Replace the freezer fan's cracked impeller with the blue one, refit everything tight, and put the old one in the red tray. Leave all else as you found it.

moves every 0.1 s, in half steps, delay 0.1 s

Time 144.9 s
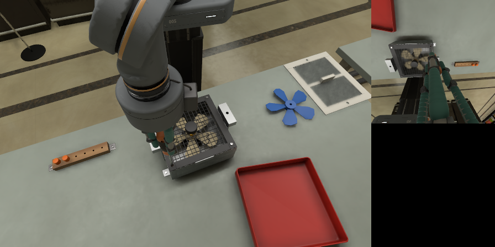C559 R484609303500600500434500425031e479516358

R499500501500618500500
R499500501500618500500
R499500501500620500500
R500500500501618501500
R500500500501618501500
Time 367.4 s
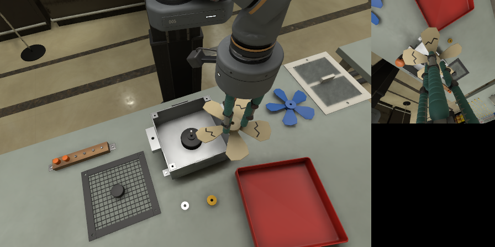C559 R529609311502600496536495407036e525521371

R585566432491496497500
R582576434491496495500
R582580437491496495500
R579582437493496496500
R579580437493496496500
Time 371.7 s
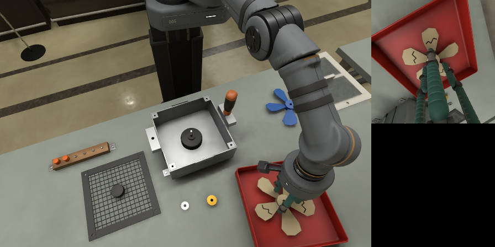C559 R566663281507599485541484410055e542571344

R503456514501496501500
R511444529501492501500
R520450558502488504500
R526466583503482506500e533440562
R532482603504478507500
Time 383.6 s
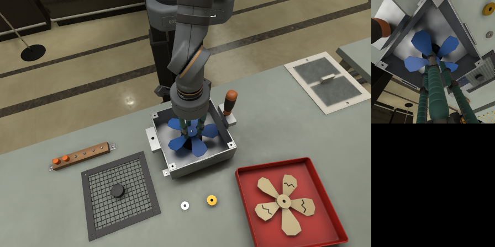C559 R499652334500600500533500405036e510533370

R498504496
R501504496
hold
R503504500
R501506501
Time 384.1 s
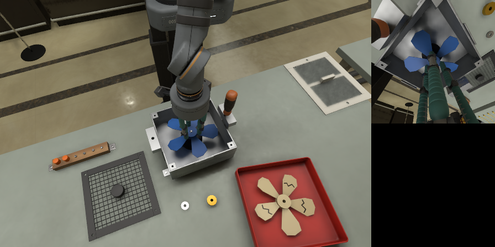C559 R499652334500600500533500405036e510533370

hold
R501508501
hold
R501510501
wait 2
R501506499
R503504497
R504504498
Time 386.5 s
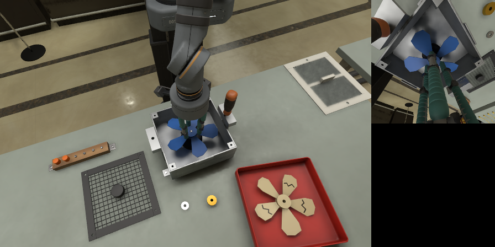C559 R499652334500600500533500405036e510533370

hold
hold
R503502500
R501504501
R500506503
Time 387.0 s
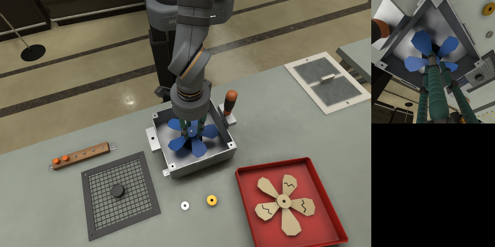C559 R499652334500600500533500405036e510533370

hold
R500508503
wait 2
R500506500
R500504500
R501504501
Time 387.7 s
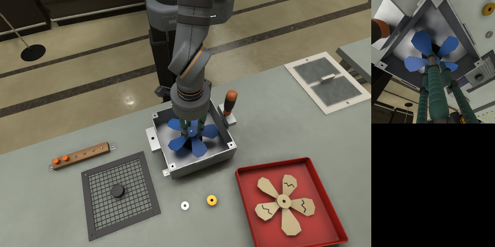C559 R499652334500600500533500405036e510533370

hold
hold
R502502504
hold
R499502501
hold
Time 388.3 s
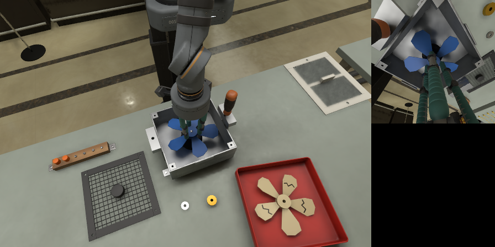C559 R499653334500600499533500405036e510533370

R497500500
hold
hold
R499500499
R500500497
hold
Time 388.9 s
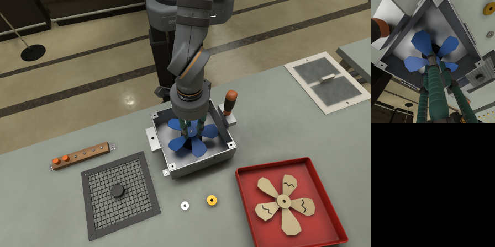C559 R499653334500600500533500405036e510533370

R501500499
hold
R501500501
hold
R499502501
R500504500
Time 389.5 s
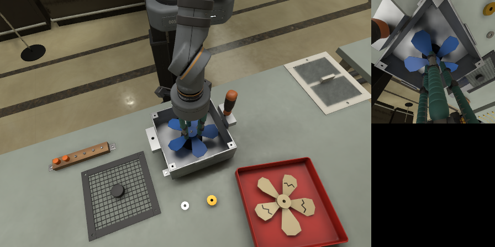C559 R499653334500600500533500405036e510533370

R500502500
hold
hold
R500502500
R500506500
R500510500
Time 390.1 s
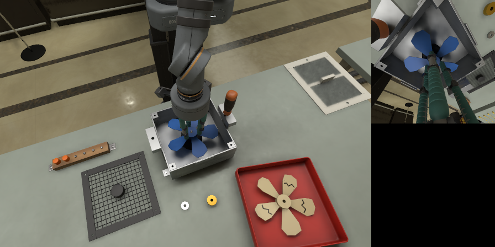C559 R499654334500600500533500405036e510534369

R500510500
R500508500
R500506500
R500504500
hold
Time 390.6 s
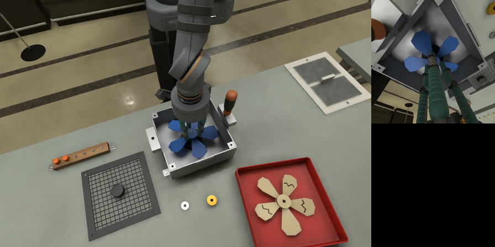C559 R499656334500600500533500405036e510535369

hold
R500502500500500500513
hold
hold
hold
hold
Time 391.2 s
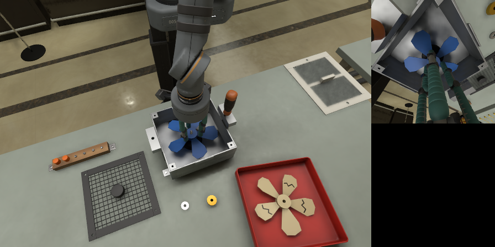C559 R499656334500600500533500405049e510535369

hold
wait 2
R500488500500500500490
R500472500500500500490
R500446500500500500489
R500422500e511454535
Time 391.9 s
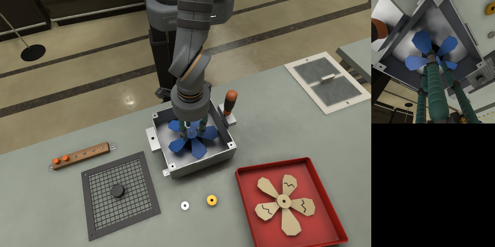C559 R499652334500600500533500405041e510531371

R500400500e511448544
R500390500
R500384497
R500386494
R497402480501502499500
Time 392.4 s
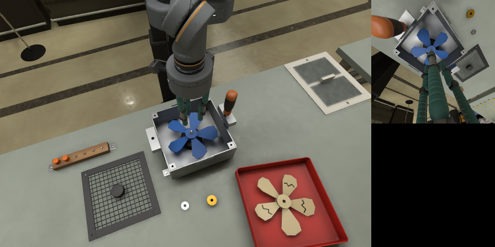C559 R499624334500600499533499406038e514516383

R495424462501504499500
R493466432503508500500
R489504407501512501500
R488534394500512500500
R488546391499512499500
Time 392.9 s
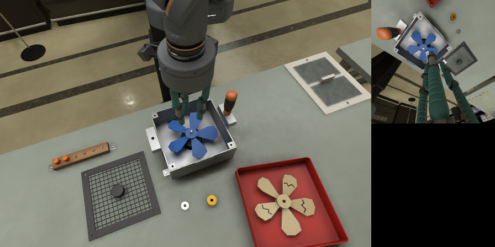C559 R497613318499600500526500403038e511521369

R485550391499514499500e474578403
R486550390499514499500
R489556393497512500500
R488562400497512500500
R490576418496510499500
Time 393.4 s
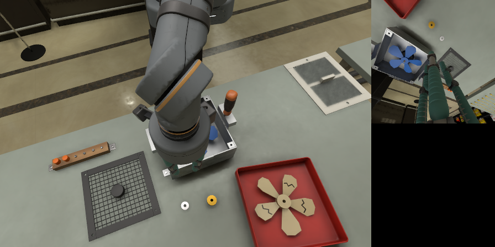C559 R494626290499600502515502401038e503542343

R492590439496506499500
R498600465496504499500
R500598483e498570484
R501578493
R500550497
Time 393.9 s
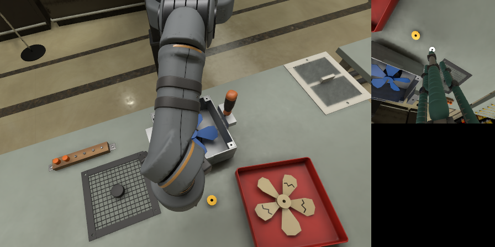C559 R493650279500600501510501401038e500561334

R499524499
hold
hold
hold
hold
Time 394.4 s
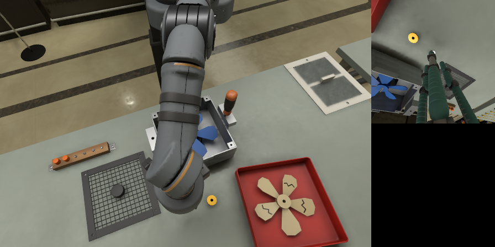C559 R493655279500600500510500401038e500563335

R500510500
R500520500
R501532499
R500540497
R500542500
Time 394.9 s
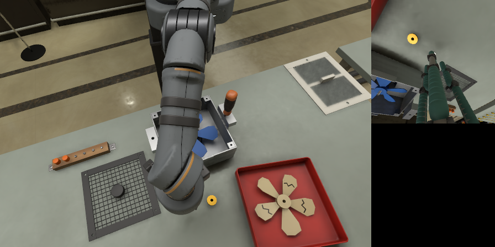C559 R493660279500600500510500401038e500567334

R500540500
R501532499
R501528499500500500500
R500520500
R500512500
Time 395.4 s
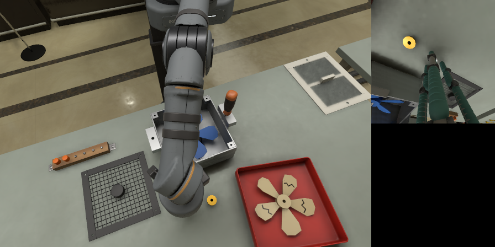C559 R493669279500600500510500401038e499573333

R500504500
hold
hold
R500502500500500500471
hold
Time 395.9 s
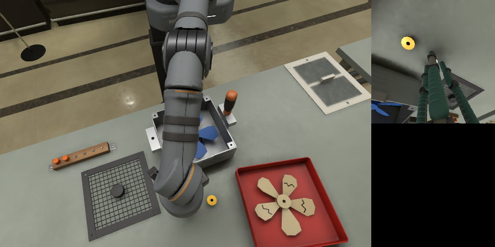C559 R493670278500600500510500401037e499574333

hold
hold
hold
hold
hold
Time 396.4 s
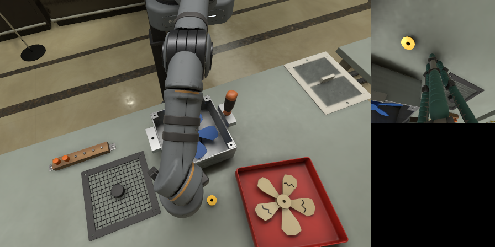C559 R493670278500600500510500401022e499574333

hold
hold
hold
R500492500
R500478500
R501452501
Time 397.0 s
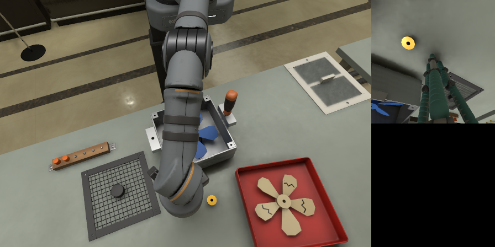C559 R493668278500600500510500401021e500572333

R500428506e507454513
R502404513
R503392523501498501500
R505394541503494500500
R506410561503492500500
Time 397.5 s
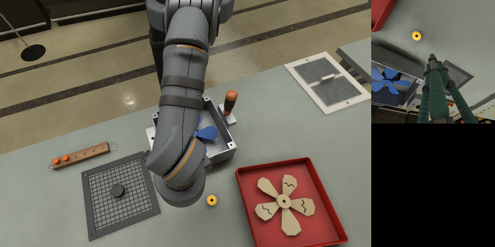C559 R493643283500600499512499401021e503553340

R508438585503490500500
R511464604503488500500
R514486616504488501500e529442586
R514496621503486503500
R514504621503486503500
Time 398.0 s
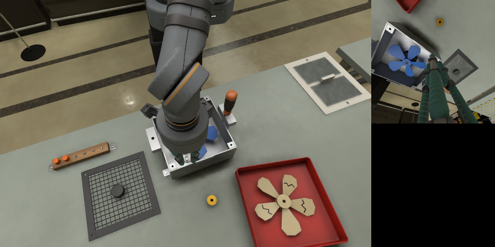C559 R496634310500600499523499403021e509533362

R511510619503486500500
R509526600503488500500
R509542578503492500500
R507546545504494501500
R503538520
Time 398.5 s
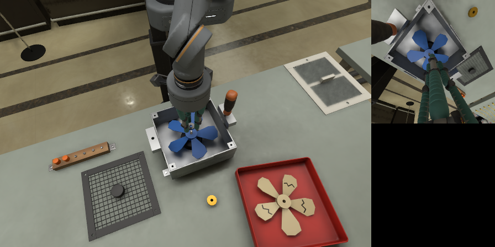C559 R499642333500600500532500405021e512528375

R500522506
R499508501
hold
hold
hold
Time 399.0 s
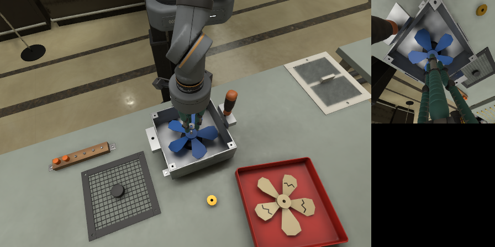C559 R499644334500600500532500405021e511529374

R500506500
R499514501499500499500
R497522503
R497524503
R499520501
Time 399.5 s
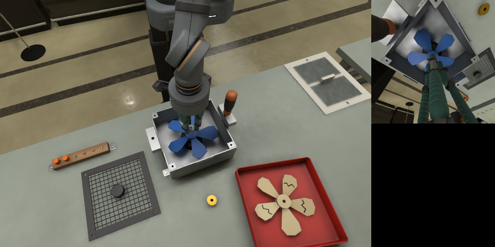C559 R499649334500600500532500405021e510532373

R500512500e500512503
hold
hold
R500500500
hold
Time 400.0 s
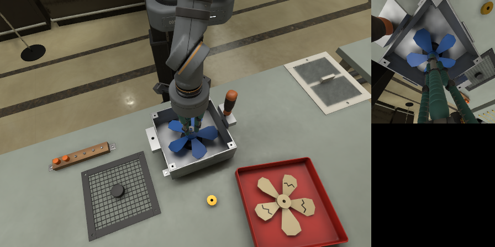C559 R499650334500600500532500405021e510533374

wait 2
R500502500
R499504499
R499506499
R500508500
R500508500
